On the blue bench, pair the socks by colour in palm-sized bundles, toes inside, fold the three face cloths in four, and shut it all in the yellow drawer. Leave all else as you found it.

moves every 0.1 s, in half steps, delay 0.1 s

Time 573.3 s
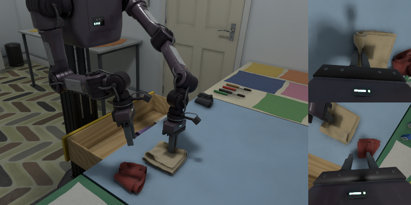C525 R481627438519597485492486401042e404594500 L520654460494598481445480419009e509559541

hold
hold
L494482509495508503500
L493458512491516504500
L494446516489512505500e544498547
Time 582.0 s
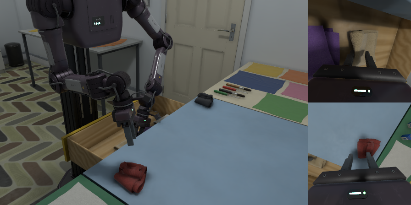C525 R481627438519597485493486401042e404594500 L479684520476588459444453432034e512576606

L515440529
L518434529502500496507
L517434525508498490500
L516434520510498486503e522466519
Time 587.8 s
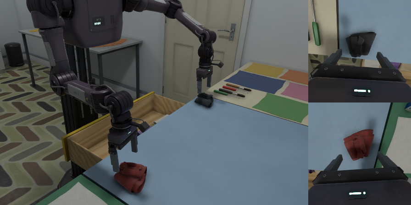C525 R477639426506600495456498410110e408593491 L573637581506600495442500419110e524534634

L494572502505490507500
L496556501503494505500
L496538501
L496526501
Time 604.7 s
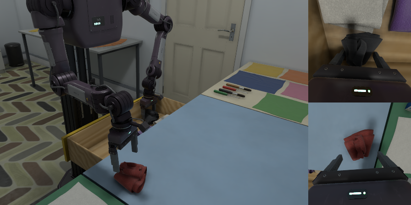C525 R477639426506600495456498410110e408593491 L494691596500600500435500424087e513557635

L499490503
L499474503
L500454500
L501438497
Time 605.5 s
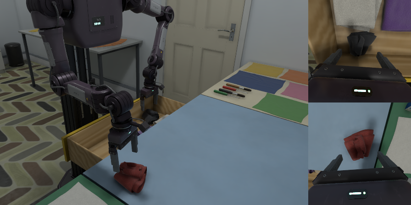C525 R477639426506600495456498410110e408593491 L495672596500600500435500424110e514542642

L500424478
L500456486
L499486496
hold
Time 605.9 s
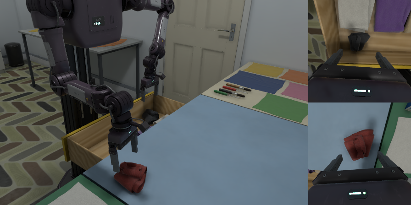C525 R477639426506600495456498410110e408593491 L495657592500600500435500424100e515533645

hold
hold
hold
R496530498501500502500
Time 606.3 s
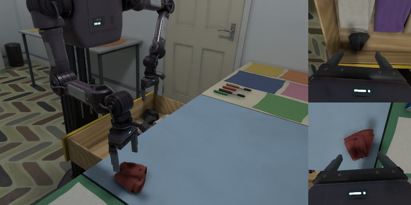C525 R477639426506600495456498410110e408593491 L495657592500600500435500424100e515533645

R498560497503500505500
R498564497506500505500
R501554497
R499540498501500502500
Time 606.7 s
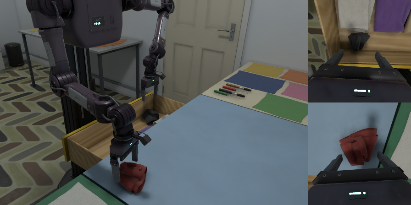C525 R477651426503600498457499410110e409593489 L495657592499600500435500424100e515533645

R497528499
R497514499
hold
hold
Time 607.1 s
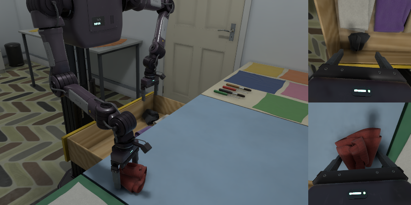C525 R477656426502600498457499410110e409593487 L495657592500600500435500424100e515533645

R498498501499500498488
hold
hold
hold
R497500499
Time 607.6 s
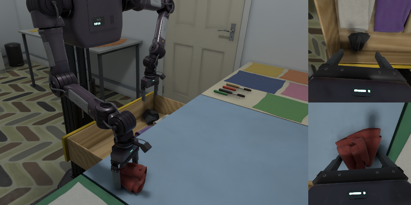C525 R477656426503600497457499410110e409593488 L495657592499600500435500424100e515533645

hold
R497498499500500500490
R497498499500500500490
R497498499500500500497
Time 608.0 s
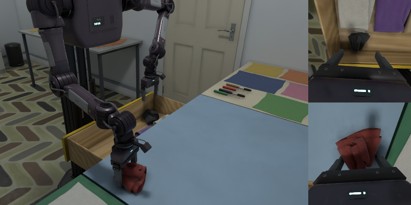C525 R477656426503600498457499410088e409593488 L495657592500600500435500424100e515533645

hold
hold
hold
hold
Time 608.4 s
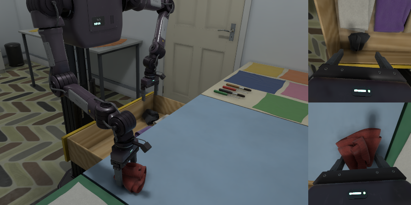C525 R477656426503600498457499410085e409593488 L495657592500600500435500424100e515533645

hold
R498500501500500500490
hold
R497498499500500500497
hold
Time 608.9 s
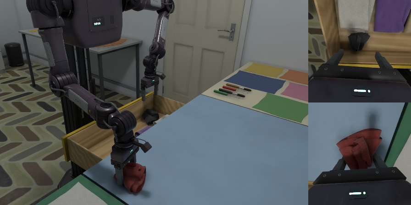C525 R477656426503600497457499410072e409593488 L495657592499600500435500424100e515533645

hold
R497500499502500499490
hold
R498498501500500500500
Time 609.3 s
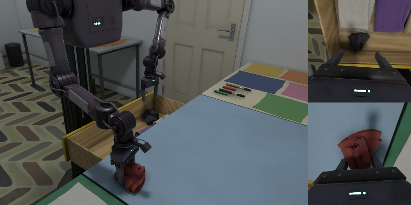C525 R477656426503600498457500410062e409593488 L495657592500600500435500424100e515533645

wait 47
R497498499500500500490
hold
hold
hold
hold
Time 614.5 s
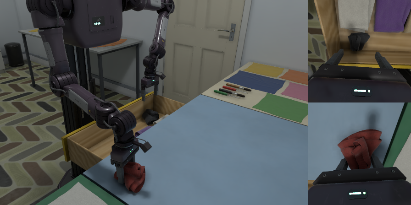C525 R477656426502600498457499410062e409593488 L495657592499600500435500424100e515533645

R497500499500500500497
R497500499500500500490
hold
R500498500500500500509
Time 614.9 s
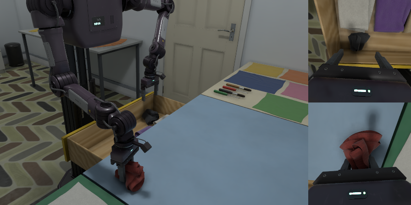C525 R477656426502600498457499410043e409593488 L495657592500600500435500424100e515533645

hold
hold
R497500499
hold
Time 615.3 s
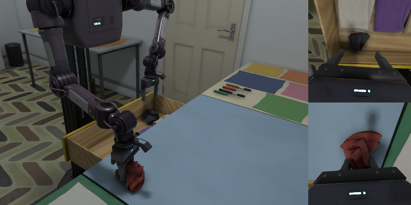C525 R477656426502600498457499410047e409593487 L495657592499600500435500424100e515533645

hold
R497498499499500498490
hold
hold
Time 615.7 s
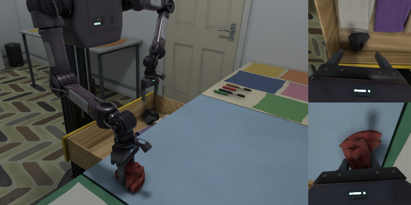C525 R477656425503600497457499410052e409593488 L495657592499600500435500424100e515533645

R498500501
hold
hold
R497500499502500499490
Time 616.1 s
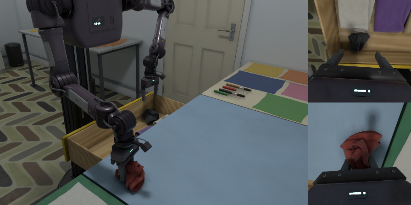C525 R477656426503600497457499410042e409593488 L495657592499600500435500424100e515533645

R497500499502500499490
hold
hold
hold
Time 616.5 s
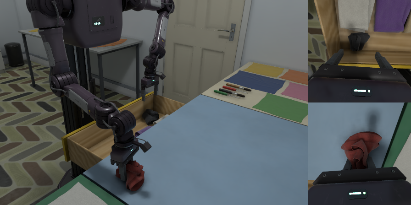C525 R477656426503600498457500410033e409593488 L495657592500600500435500424100e515533645

R497498499
R497496499
hold
hold
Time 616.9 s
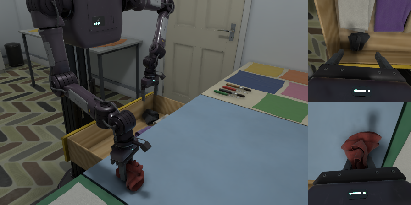C525 R477655426503600498457500410032e409593488 L495657592499600500435500424100e515533645

hold
R498484501
R498466501
R495456503
R492456506
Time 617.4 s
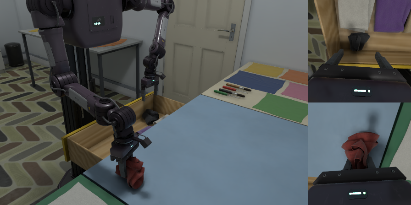C525 R477650426503600498457500410032e409593488 L495657592499600500435500424100e515533645

R493472505
hold
hold
hold
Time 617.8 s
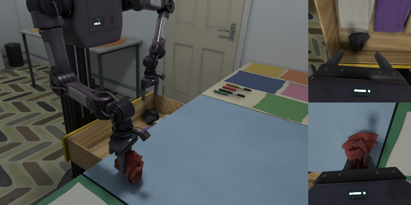C525 R476646427503600498457500410032e409593490 L495657592499600500435500424100e515533645

hold
hold
R495498503
R485496525500502500500
R477492547500504500497
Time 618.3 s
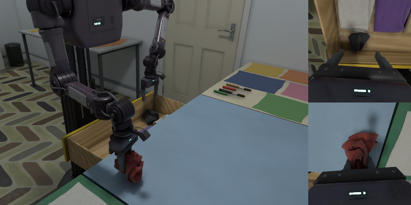C525 R476646427503600498456499410032e409593490 L495657592499600500435500424100e515533645

R472492558500506500496
R470494559500506500508
R469496557500506500500
R469498557500506500500
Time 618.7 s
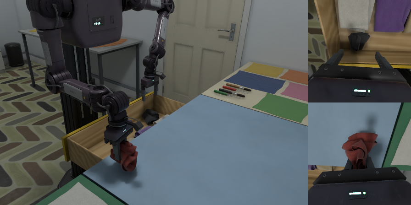C525 R470644440503600497453499412029e401594498 L495657592499600500435500424100e515533645

R468500560503506501500
R471502564504506502500
R471502564
R471502564501504502500
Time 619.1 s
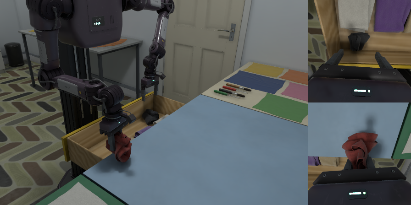C525 R464644454502600498449500414030e390594506 L495657592499600500435500424100e515533645

R471504564501504502500
R468506563501504502500
R467506561503504501500
R467508559503504501500
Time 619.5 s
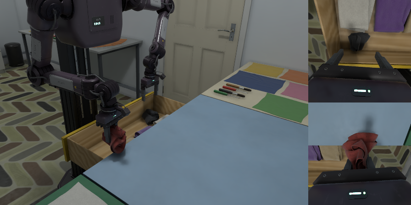C525 R457645468501600499446499416030e378591510 L495657592499600500435500424100e515533645

R466510560501506502500
R458512560501506502500
R456516559
R454520560502504499500
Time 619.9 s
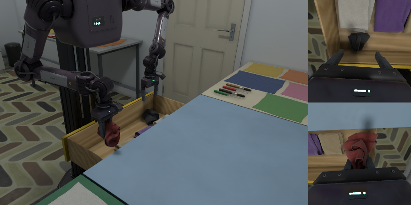C525 R449648481500600500443499418030e365586511 L495657592499600500435500424100e515533645

R457524558
R461528553500504500500
R467532544500506500500
R473534535
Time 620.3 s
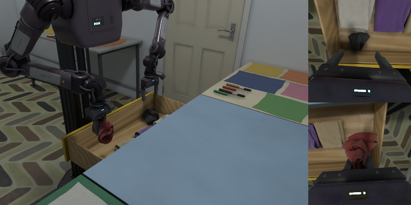C525 R440654494500600500440500420030e353579505 L495657592500600500435500424100e515533645

R480538528500504500500
R487544521
R490552517502502499500
R491558516502502499500
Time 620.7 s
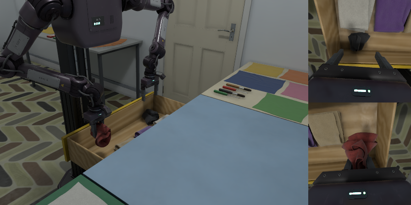C525 R436663500500600499438499422030e351578500 L495657592500600500435500424100e515533645

R495564513500504500500
R497562507
R497538502
hold
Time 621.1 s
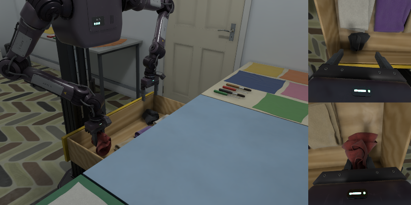C525 R436677502500600500436500423030e355581502 L495657592500600500435500424100e515533645

hold
R498498501
hold
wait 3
R497500499
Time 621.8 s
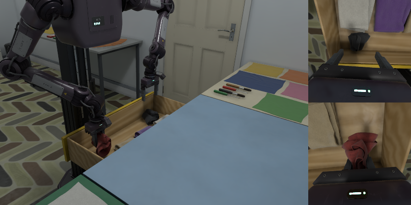C525 R436677502500600500436500423030e355581503 L495657592499600500435500424100e515533645

hold
R498512501
R502540503500498500500
R505556507
R503550505
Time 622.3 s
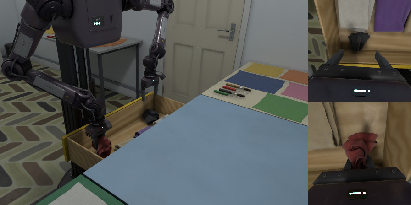C525 R436683503500600500437499422030e357582503 L495657592500600500435500424100e515533645

R502538503
R498522501
R497510499
hold
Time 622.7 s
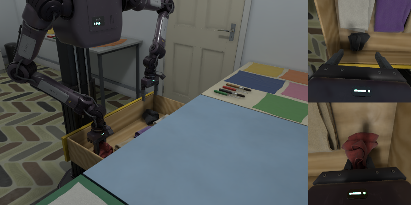C525 R437690503500600500437500422030e362585504 L495657592500600500435500424100e515533645

R500500500
hold
hold
R497500499500498500513
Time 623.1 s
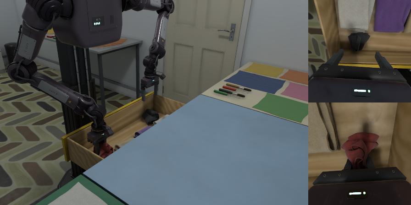C525 R437691503500600500437500422030e362585504 L495657592499600500435500424100e515533645

hold
R496500498500500500527
R495500496
R495500496502500499540
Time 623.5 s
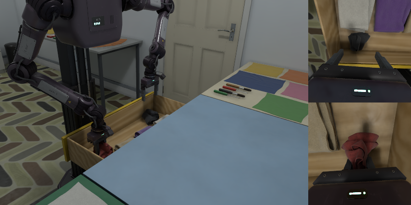C525 R437691503499600500438499422035e362585504 L495657592500600500435500424100e515533645

R496500498502500499530
R497498499500500500529
R498498497
R498500497499500498515
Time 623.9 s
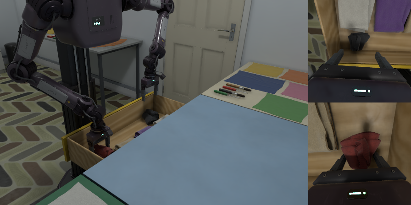C525 R436691503500600500438500422085e362585504 L495657592499600500435500424100e515533645

hold
hold
hold
R497498499500500500510
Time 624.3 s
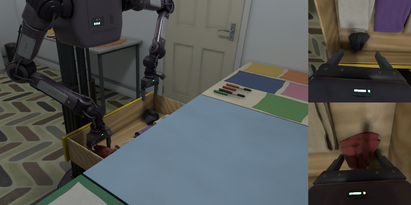C525 R436691503500600500438500422100e361585504 L495657592500600500435500424100e515533645

R497496499
R498492501
R498474501
R498456501
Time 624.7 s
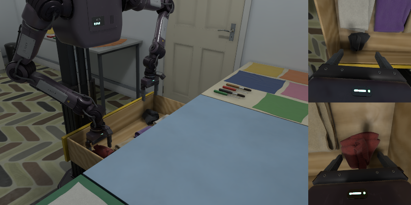C525 R436689503500600500438500422110e361584504 L495657592499600500435500424100e515533645

R497440499
R499428498
R497422499
R497428499
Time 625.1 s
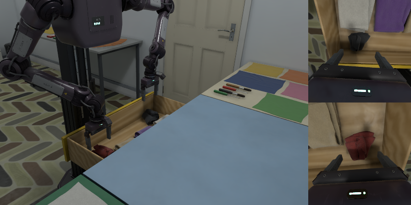C525 R436675503500600500438500422110e356581502 L495657592499600500435500424100e515533645

R497456499
hold
hold
hold
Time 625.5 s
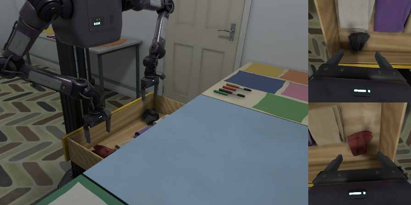C525 R436667503500600500438500422110e352579500 L495657592500600500435500424100e515533645

R498488497 L487494495499486498493
R498476497 L473488489499472498486
R498474497500498500500 L469486487499468498500
R498474494 L469488487498470497478
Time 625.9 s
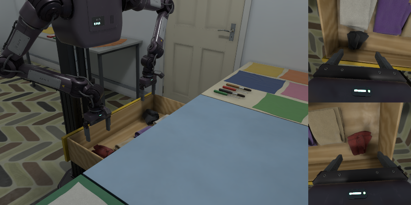C525 R436664502500600500438500422110e351578500 L492655591500600499446500416093e514533645

R500474490 L469490490498470497500
R500476490 L469490490499468498492
R500478490 L469492490499468498500
R502476489500498500500 L468496488497470499495
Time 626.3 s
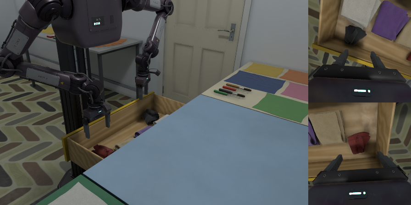C525 R436658500500600500438500421110e350577500 L485653588502600498468499405070e514535645

R503478483500496500500 L466498489497470499500
R507478478499496498500 L464498490499468498493
R509478470498498497500 L464498490500468500500e502520492
R511478463498496497500 L463500489498470501495
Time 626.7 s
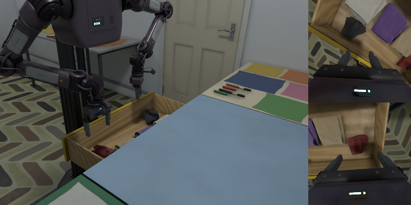C525 R438653496501600499440500420110e350577501 L478653586503600498492498400058e513538644

R514480457 L463500489497470499500
R515480451499496498500 L461500493497468499493
R514480449 L463498492497468499500
R516482448498498497500 L463498492500470500495
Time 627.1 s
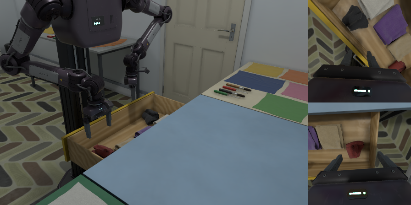C525 R441649486502600498443500418110e353578509 L470653584503600497516496401046e512543643

R517480447496496498500 L462500490500470500500
R516480448496496498500 L463500492497470499495
R515480451498496497500 L464500490498468501500
R514480454497496495500 L464502493501468502496
